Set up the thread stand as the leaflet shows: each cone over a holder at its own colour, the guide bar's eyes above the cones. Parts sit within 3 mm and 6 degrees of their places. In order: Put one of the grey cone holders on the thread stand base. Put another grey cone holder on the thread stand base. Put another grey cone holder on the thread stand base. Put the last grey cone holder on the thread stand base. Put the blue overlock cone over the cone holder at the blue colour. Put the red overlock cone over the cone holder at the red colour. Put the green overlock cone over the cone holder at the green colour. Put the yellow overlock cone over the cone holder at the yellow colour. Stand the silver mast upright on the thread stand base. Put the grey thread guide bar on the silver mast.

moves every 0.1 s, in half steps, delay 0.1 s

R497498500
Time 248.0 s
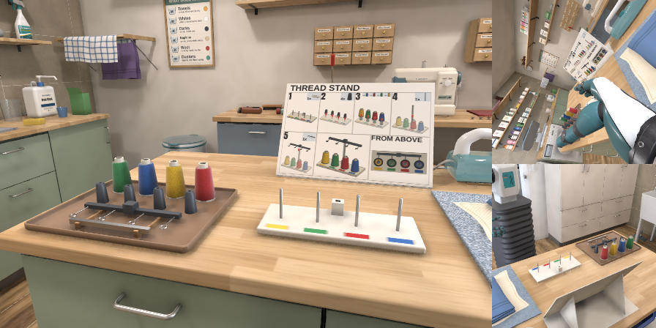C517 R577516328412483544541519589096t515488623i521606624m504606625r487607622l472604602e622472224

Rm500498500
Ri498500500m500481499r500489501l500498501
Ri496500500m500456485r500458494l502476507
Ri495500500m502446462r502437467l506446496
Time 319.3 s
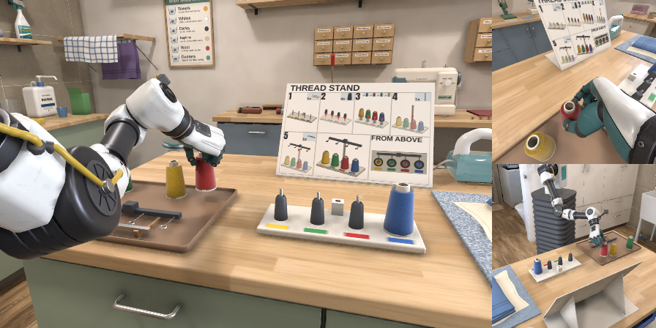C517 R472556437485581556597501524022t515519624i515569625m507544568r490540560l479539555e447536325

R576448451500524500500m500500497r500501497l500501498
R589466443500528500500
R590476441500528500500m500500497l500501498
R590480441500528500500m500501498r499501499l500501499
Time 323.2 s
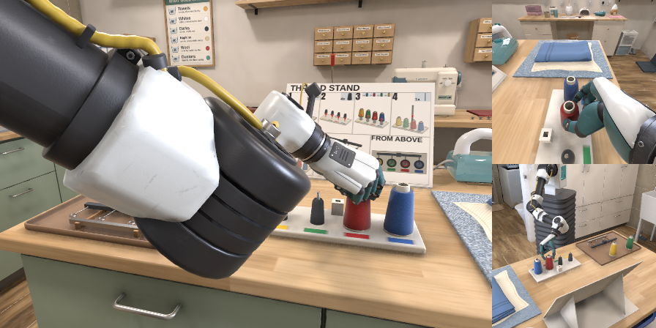C517 R548562391532581549584500446022t515520624i515569625m507545562r490542556l478542551e490524302

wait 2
Rt500508499i501493499
Rt501500500i500499500
Rt500498500i500502500
Rt500496500i500504500
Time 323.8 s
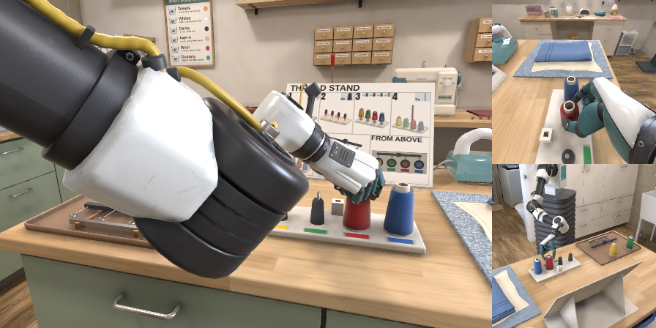C517 R548562391532581549584500446023t515519624i515570625m507545562r490542556l478542551e490525303

Rt500490500i500512500m500499503r500499502l500499501
Ri500512500m500499506r500498506l501497503
Rt500495500i500508500r500500505l501498505
Rm500500506r500499503
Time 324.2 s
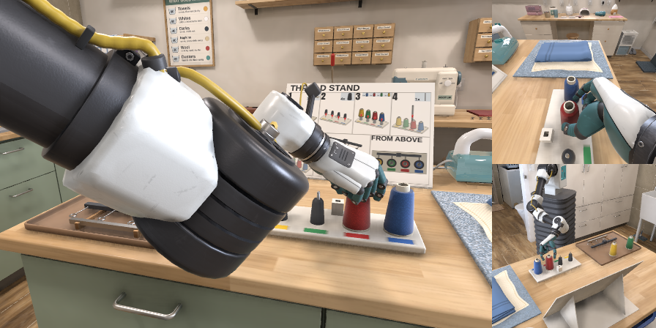C517 R548562391532581549584500446037t515511624i515581626m507544565r490541558l478540552e490525303

Rt500501500m500500505r500500502l500500502
Rm500499505r500500502l500500503
R495488494r500500502
R489472485r500500502
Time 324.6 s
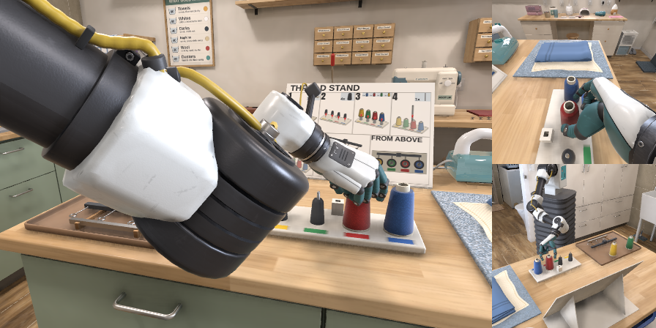C517 R548562391532581549584500446038t515510624i515583626m507544573r490541562l478539556e490525303

R473454479500498500500r500500502l500500502
R453442479502492501500r500500502
R430448492500486500500
R412464514500480500500
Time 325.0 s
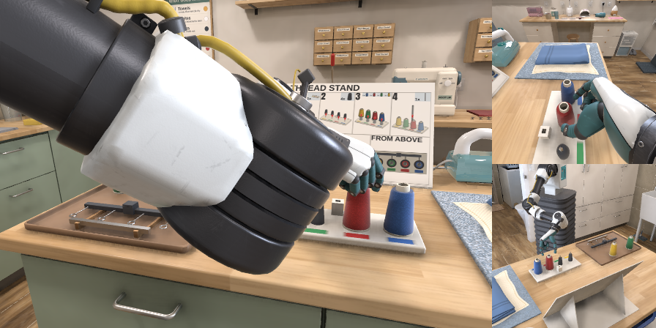C517 R543555388531581551586500448038t515510624i515583626m507543574r490541565l478539559e497519296

R400482535499476502500
R398492548500474500500
R398500551500474500500
R400502552500474500500
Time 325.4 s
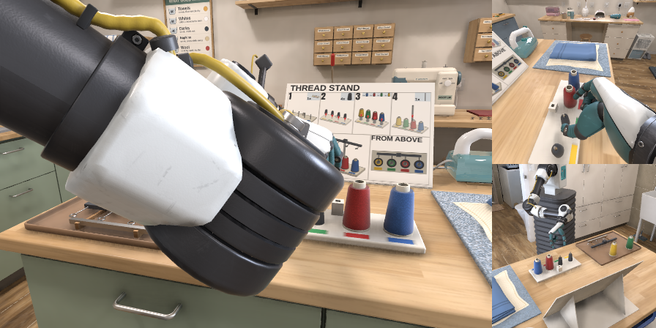C517 R524550394522581555593500462038t515510624i515583626m507543574r490541566l478539560e492525297

R401500550502474501500
R400500552502472501500
R402500549503472500500
R401500550501472498500
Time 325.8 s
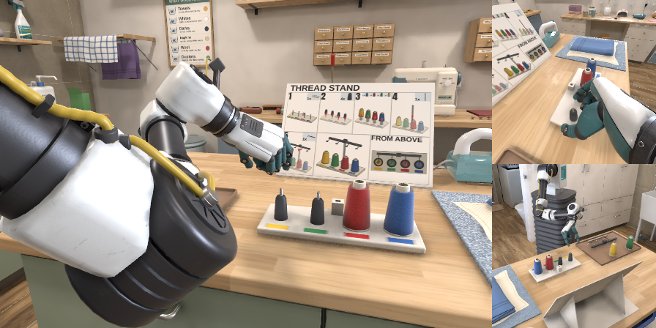C517 R503551404511581558598501480038t515510624i515583626m507543574r490541566l478539560e475536304

R401500550500474500500
R403498551502474501500
R404500550502474501500
R402500549502474501500
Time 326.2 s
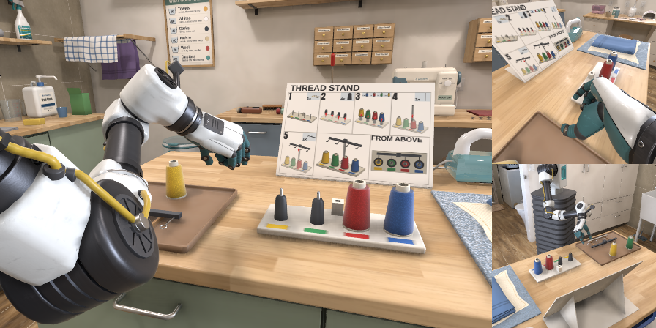C517 R483551415500581559600500499038t515510624i515583626m507543574r490541566l478539560e458542311

R401498550502472501500
R401498550503472500500
R401500550503474500500
R399500549500474500500
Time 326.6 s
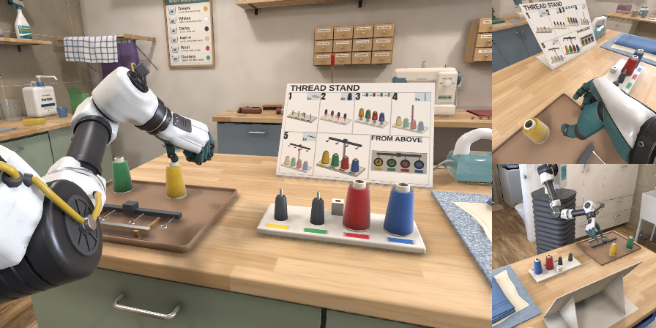C517 R463552426489580559598501518038t515510624i515583626m507543574r490541566l478539560e443542317

R401498550500472500500
R402498549502472501500
R402500549502474501500
R402500549502474501500
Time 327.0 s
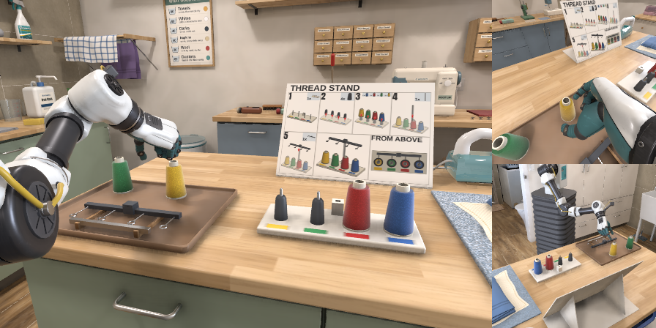C517 R442553436478580555593500536038t515510624i515583626m507543574r490541566l478539560e430539323

R408498548502476501500
R421498540502478501500
R439496528502482501500
R459496517500488500500
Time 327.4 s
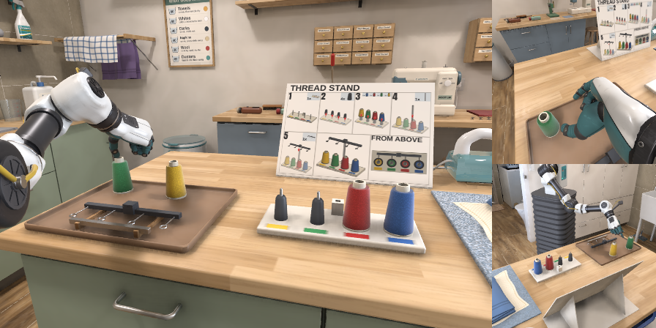C517 R423553446468580551586501552038t515510624i515583626m507543574r490541566l478539560e420533330

R476496510
R489496502500498500500
hold
R500496497
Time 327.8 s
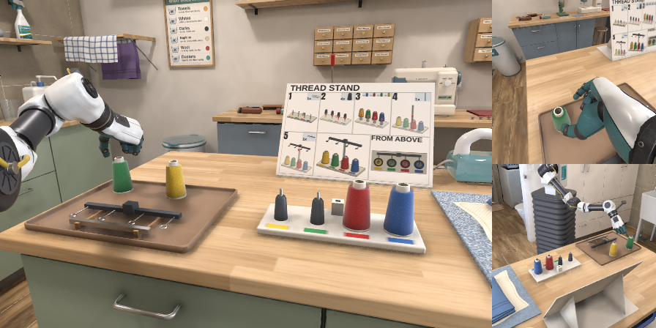C517 R417553449466580549583501556038t515510624i515583626m507543574r490541566l478539560e418530332

hold
R498500499
R494510505
R488522514503500500500
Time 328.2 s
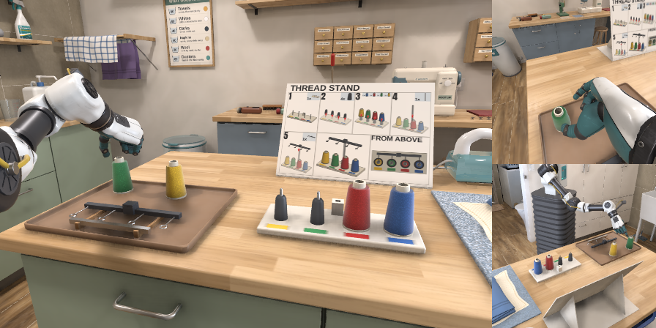C517 R417554449466580549583501556038t515510624i515583626m507543574r490541566l478539560e418530332

R482534522
R481540523
R483534520
R485526514
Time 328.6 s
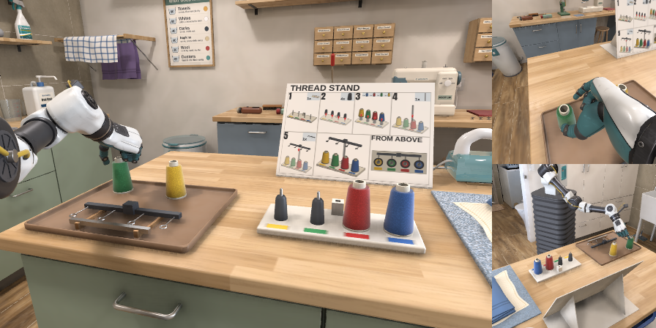C517 R414560454466580550583500557038t515510624i515583626m507543574r490541566l478539560e416526335

R491512506
hold
hold
hold
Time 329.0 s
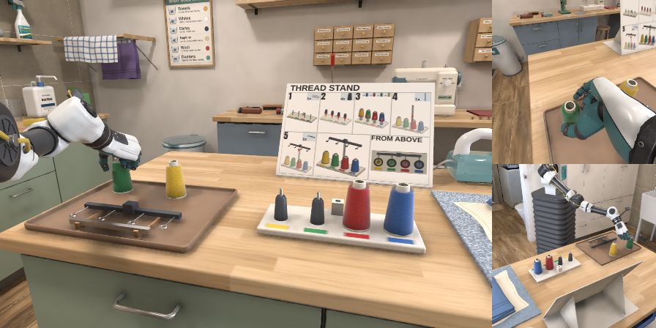C517 R412564456466579550583500556038t515510624i515583626m507543574r490541566l478539560e415523337

hold
hold
R500496497
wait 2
Rt500505500i500495500
R500496497
Rt500505500i500495500
Rt500504500i500495500
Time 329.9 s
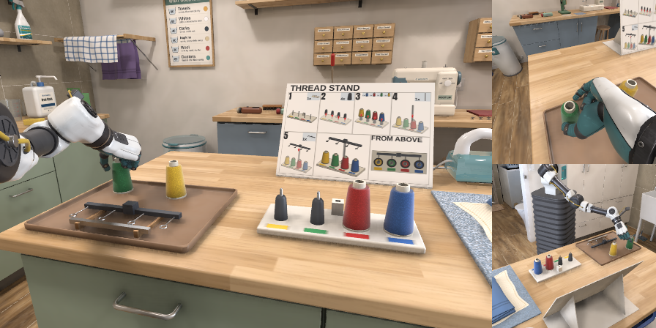C517 R413564456466579550583500556033t515514624i515580626m507543574r490541566l478539560e415523337

Rt500503500i500495500
Rt500503500i500495500
Rt500504500i500494500
Rt500504500i500494500
